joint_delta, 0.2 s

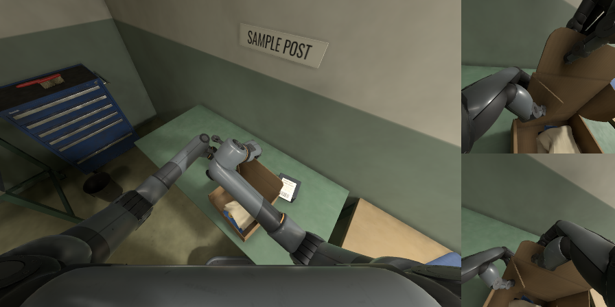R joints 14 3 -43 103 -34 -104 92, 519 -67 312, 23 3 -97, 60 -79 11, 0, tips 17 37 123, 24 51 124, 6 53 124, -13 53 121. L joints 33 17 -33 66 91 -65 -12, 525 -39 200, -59 -55 -59, -70 71 3, 25, tips 16 -28 122, 25 -68 124, 6 -71 124, -15 -71 121. Torso joints 888. Base. Head 0 52. Camera 126 0 835, 61 0 -79, 0 -100 0

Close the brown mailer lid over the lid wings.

R501498500498499497501501t505520492i499491496m500496498r501493497 L499500499502500501501481t501491498i500505499m500502500r500502499 B500500500
